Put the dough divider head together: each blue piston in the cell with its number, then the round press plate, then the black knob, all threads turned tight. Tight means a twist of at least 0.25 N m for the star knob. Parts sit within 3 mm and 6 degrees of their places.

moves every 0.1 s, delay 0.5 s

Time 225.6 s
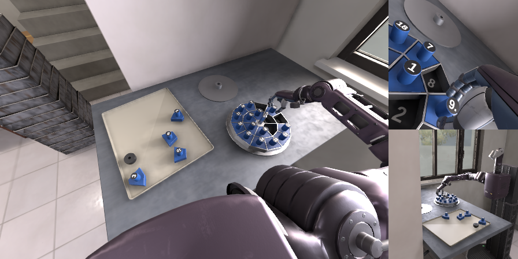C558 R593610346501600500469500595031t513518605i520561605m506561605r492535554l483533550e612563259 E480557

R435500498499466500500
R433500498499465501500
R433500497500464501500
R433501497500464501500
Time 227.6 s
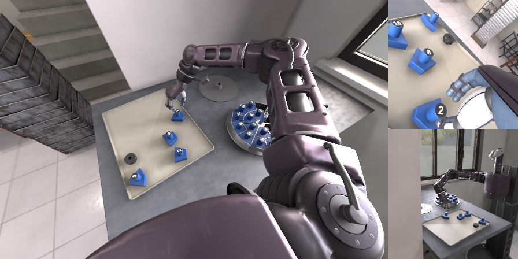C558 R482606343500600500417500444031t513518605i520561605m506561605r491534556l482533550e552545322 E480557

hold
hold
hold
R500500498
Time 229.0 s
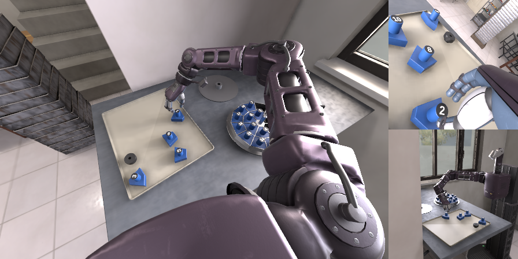C558 R482607343500600500417500445031t513518605i520561605m506561605r491534556l482533550e552546323 E480557

R500509499t500506500i500495500m500494500
R499504499t500505500i500495500m500494500
Rt500502500i500499500m500499500
Rt500506498i499498499m500498498r500500499l500500499
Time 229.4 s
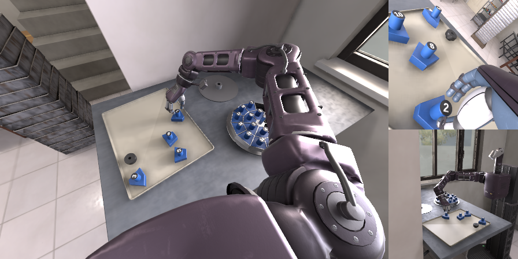C558 R482612343500600500417500444028t513519605i520560605m506560605r491534556l482533550e552549323 E480557

R500501499t500508497r500500497l500500498
Rt500509498i499496499m499496499
Rt500507498r500500498l500500498
R499498499r500500498l500500498
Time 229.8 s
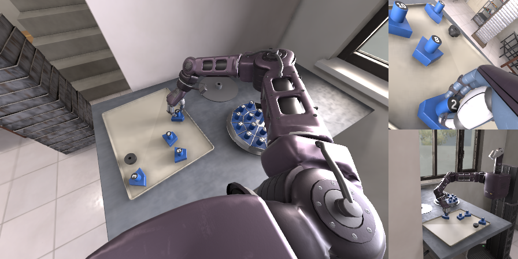C558 R482614343500600500417500445019t513523605i520555606m506555606r491534556l482533550e551551323 E480557

R499488499
R500474499e503483499
R500455499r500501498l500501498e505473498
R502441498e508469496
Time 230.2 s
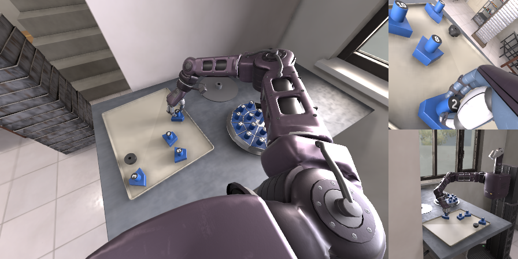C558 R482615343500600500417500445018t513524604i520555605m505555605r491534553l482533548e551551323 E480557

R512436497500501500500e516468493
R524438497500505500500e526470489
R538448496500515500500e544476481
R547461495499526499500e555481473
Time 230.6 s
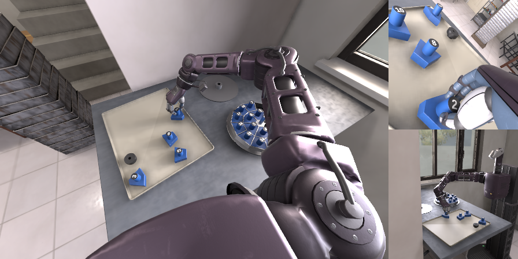C558 R482607343500600500417500445018t512524604i520555605m505555606r492534551l482533546e553544322 E480557

R553473495499534499500e561489466
R555482495500536500500e561496460
R556489494500537500500
R556494494500537500500
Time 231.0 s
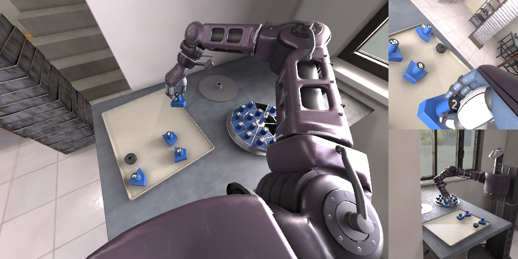C558 R489583343500600501414500449018t512524604i520555605m505555606r492534550l482534545e564533317 E480557

R556497494499537500500
R556499494499537500500
R557499495500537499500
R557499495500537499500
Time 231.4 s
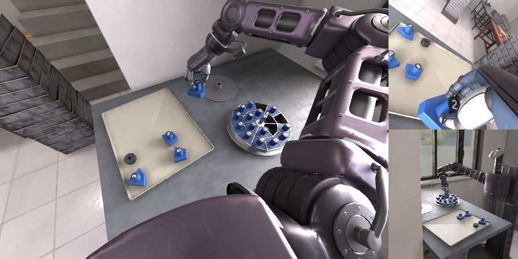C558 R510574341500600501400500493018t512524604i520555605m505555606r492534550l482534545e588531302 E480557

R557499495500537499500
R557500495499537499500
R557502496499537499500
R557506496499537499500e508519468
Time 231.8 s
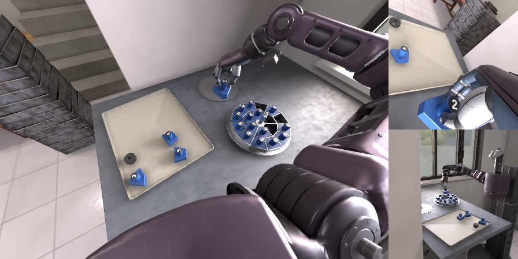C558 R533573339499600500410499543018t512524604i520555605m505555606r492534550l482534545e604543284 E480557

R557514496499537498500e508511465
R555523495499535498500e507503464
R545538496500524498500e506497463
R533550498500513498500e504495469
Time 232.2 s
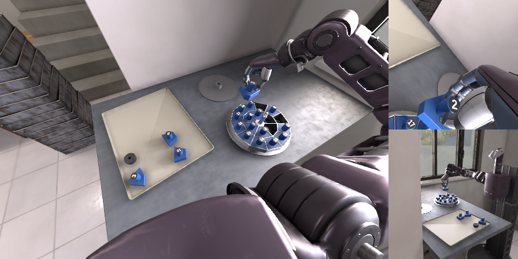C558 R556573337499600500443499582018t512524604i520555605m505555606r492534550l482534545e610556270 E480557

R518553499500505499500e502500478
R507548499
R501534500
R500521500
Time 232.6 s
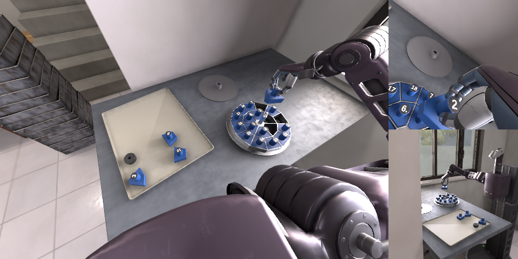C558 R579580335499600500488500599018t512524604i520555605m505555606r492534550l482534545e613559255 E480557

R499510500
hold
hold
hold
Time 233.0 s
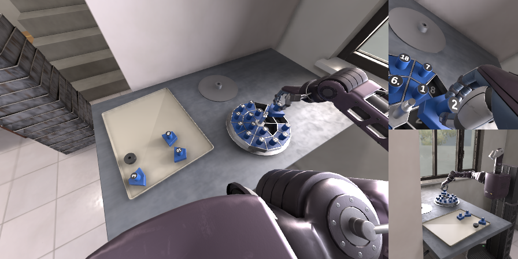C558 R585601335500600500496500600018t512524604i520555605m505555606r492534550l482534545e613559249 E480557

hold
hold
R498499501
Rt500507499m501495498r500501500
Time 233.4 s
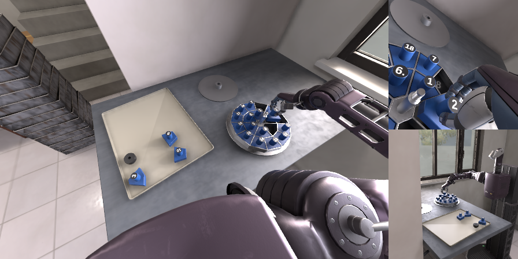C558 R586603335500600500495500600018t512524604i520555605m505555606r492534550l482534545e613559249 E480557

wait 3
R499502501500500499500
R498505502500501498500
R498508502
R498509500
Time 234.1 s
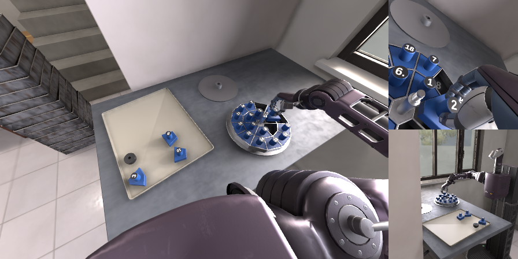C558 R585603335500600500495500600018t512524605i520555605m506555605r492535550l482534545e613559250 E480557

R499511500
R499512500
R500513500
R500511500
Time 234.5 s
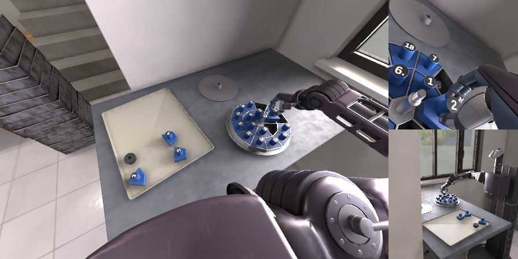C558 R585605336501600500496500600018t512523605i520555605m506555605r492535550l482534545e613559251 E480557

R499508500
R499505500
hold
hold
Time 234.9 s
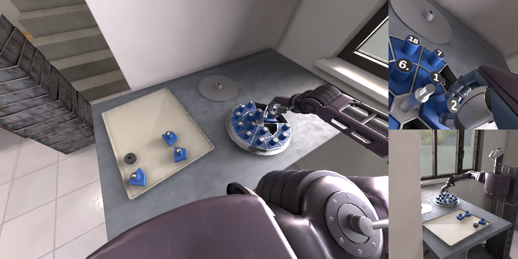C558 R585610335502600500496500600018t512523605i520554605m506554605r492535550l482534545e613558251 E480557

Rt500506498i500498499m499497499
Rt500502500i500499500m500499500
Rt500499500i500501500m500501500
Rt500497500i500503500m501503500
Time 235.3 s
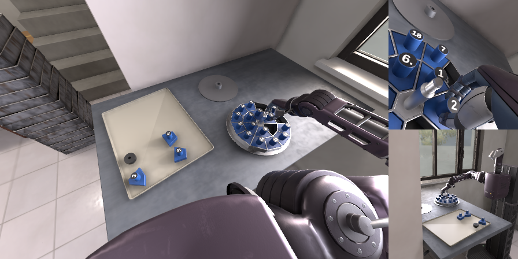C558 R585612335502600500496500600020t512523605i520555605m506555605r492535550l482534545e613558252 E480557

Rt500495500i500505500m500505500
Rt500495500i500506500m500505500r500499502l500500501
Rt500497500i500503500r500499504l500500502
Rr500499504l501499504
Rm499500500r500499503
Rt500500499r500500502
R499498500l500500501
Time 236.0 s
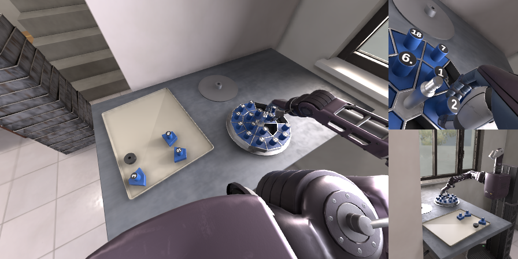C558 R585613335502600500496500600030t512518605i520561605m506560605r492535551l481534545e613558251 E480557

R499488500r500500501l500500501e500503497
R497475499e500502497
R490460497e500500499
R480453493499497500500e500498503
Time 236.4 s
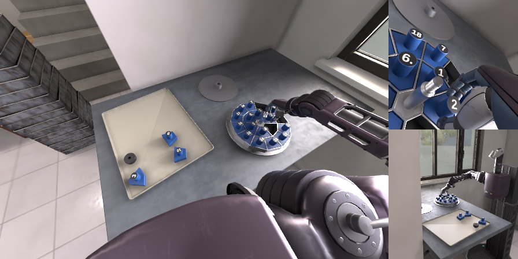C558 R585613335502600500496500600031t512517605i520561605m505561605r492534554l482533549e613558251 E480557

R463459489499490500500e500497508
R447473485499481500500e500495513
R438487485499472500500e499494519
R435495486499466500500e497492526
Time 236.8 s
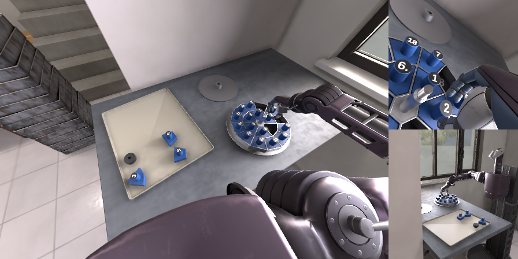C558 R583601335501600500496500600031t512517604i520561605m505561605r492534555l482533550e613559251 E480557

R435499487499464501500
R435500485499464501500
R436500483499463501500
R437500482499463500500
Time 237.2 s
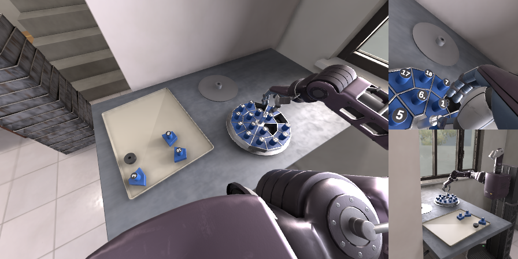C558 R563591329502600500468501595031t512517604i520561605m505561605r492534555l482533550e613557256 E480557

R438500480499464499500
R438500478498464499500e473482553
R439499476497463498500e465480556
R440499474498463496500e457478557
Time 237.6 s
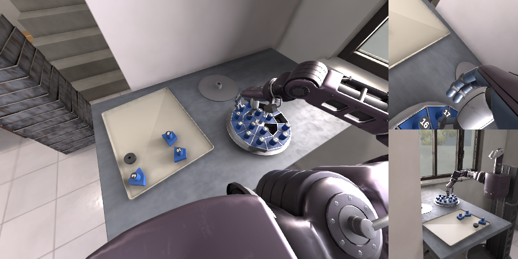C558 R538591323502600500426502567031t512517604i520561605m505561605r492534555l482533550e611552269 E480557

R442499471499464496500e449479554
R445499470499466496500
R449499469500468497500
R453499469500469497500
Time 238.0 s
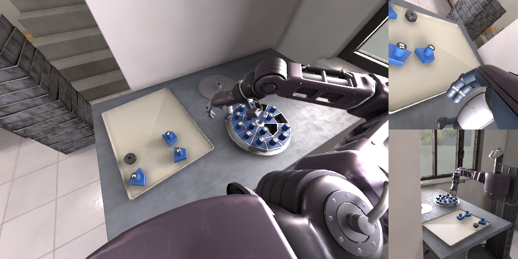C558 R514591314506600499403506523031t512517604i520561605m505561605r492534555l482533550e600545291 E480557

R456499469500470498500
R457499469500471499500e441494523
R458500468500472501500e442497517
R459501468499472502500e443503513
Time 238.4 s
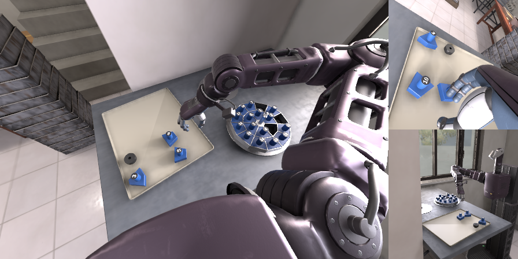C558 R496590304511599502402511482031t512517604i520561605m505561605r492534555l482533550e579538311 E480557

R461503468496472505500e448513509
R462507468493473506500e450521506
R459514467493475506500e445527502
R457520468494478504500e444527498
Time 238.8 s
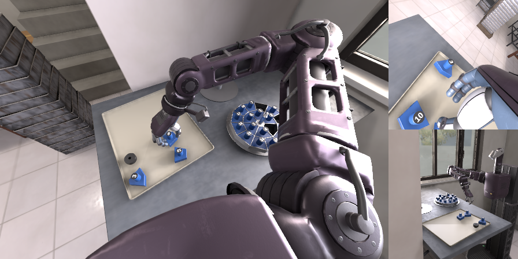C558 R478590292511599507418514445031t512517604i520561605m505561605r492534555l482533550e554535321 E480557

R464529475497485503500
R475533484
R488527492500499501500
R496517497
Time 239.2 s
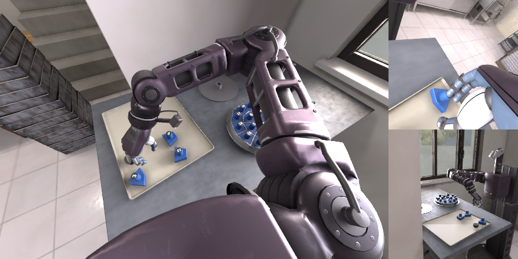C558 R460594278502600502447503415031t512517604i520561605m505561605r492534555l482533550e532542324 E480557

R500508499
R500503500
hold
hold
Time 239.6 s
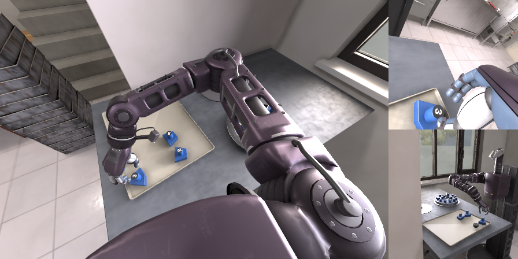C558 R451604272501600500456500410031t512517604i520561605m505561605r492534555l482533550e518551322 E480557

hold
hold
hold
R500500498
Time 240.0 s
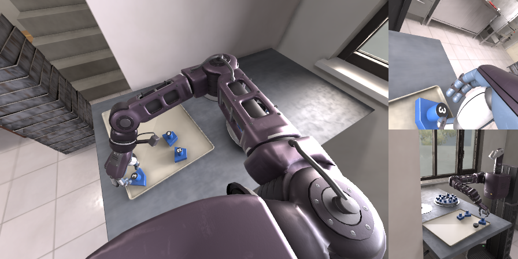C558 R451606272500600500455500410031t512517604i520561605m505561605r492534555l482533550e518553322 E480557

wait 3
R499505499
R499511499
R499516499
R499517499t500504500i500496500m500495500
R499514499
R500509500i500496500m500495500
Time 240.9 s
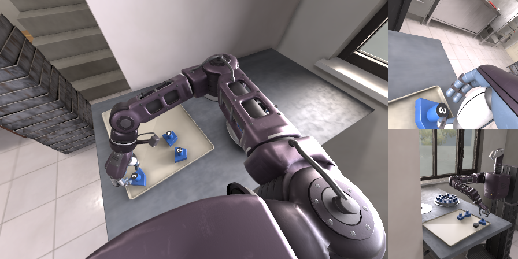C558 R451606272500600500455500410031t512517604i520561605m505561605r492534555l482533550e518553322 E480557

R500505499t500503500i500496500m500495500
R500502499t500503500i500496500m500495500
Ri500495500m500499500
Rt500498500i500495500
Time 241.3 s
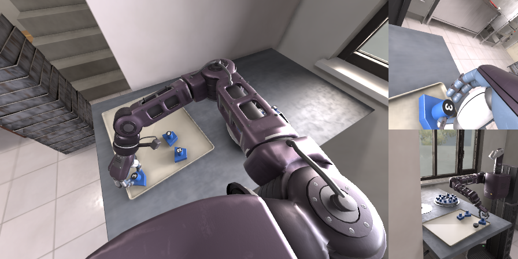C558 R451613272500600500455500410026t512519604i520559605m505558605r492534555l482533550e517557321 E480557

Rt500504500i500499500m500497499
R500494500t501505499r500500498l500500498
R500483499t501507499i499499499m500496499e499485501
R500467499i499497499r500500497l500500498
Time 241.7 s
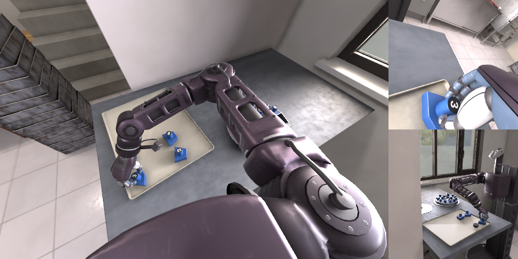C558 R451614272500600500455500410020t512521604i520554605m505554606r492534555l482533550e518558321 E480557

R500450499l500500498
R506441502r500501498
R516440505t500506499m500496499e520465503
R529447510500505499500t500507498r500501499
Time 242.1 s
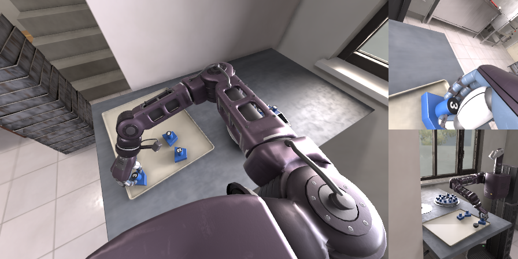C558 R451612272500600500455500411019t513522604i520554606m505553606r492534554l482533548e518556321 E480557

R542457515500511499500r500501498l500501499
R552469519500517500500
R558480522500521500500t500507499m500495498e581488493
R561488523499522499500e585493484
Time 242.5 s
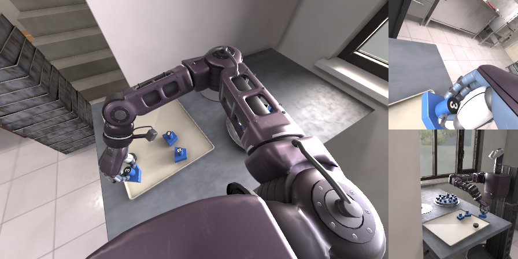C558 R453593273500600500455500411019t513522604i520553605m505553606r492534552l482533546e522543323 E480557

R562494522499522499500
R562498522500522499500
R562500523500521499500
R562500523500520499500
